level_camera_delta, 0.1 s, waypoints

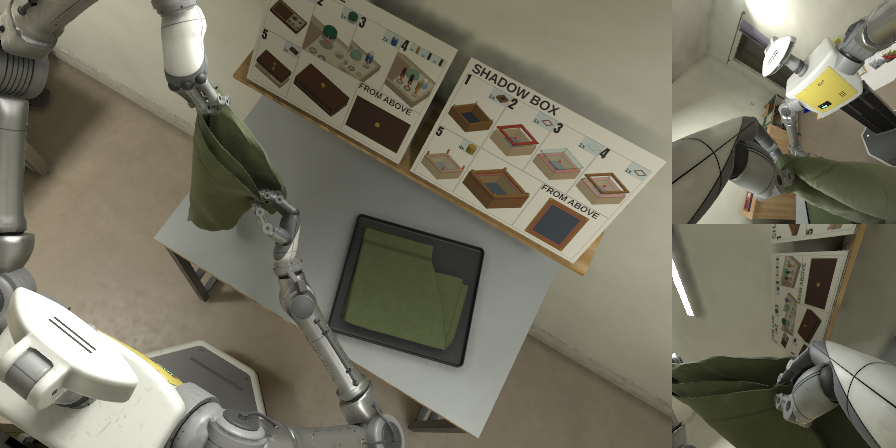R -78 1126 450, -75 -50 44, 51 0 86, 0, tips 18 47 131, 25 61 135, 7 60 134, -11 57 131. L -139 824 503, 37 92 -9, 1 9 100, 0, tips 18 -46 132, 18 -60 135, 6 -59 134, -11 -54 131. Base. Camera 2322, 7 94 34, 100 -8 0

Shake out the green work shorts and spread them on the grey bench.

R499500500500500500500t502521490i497482492m499491496r500498500 L500499500t503475487i503519492m499507497r500498500 B500499500
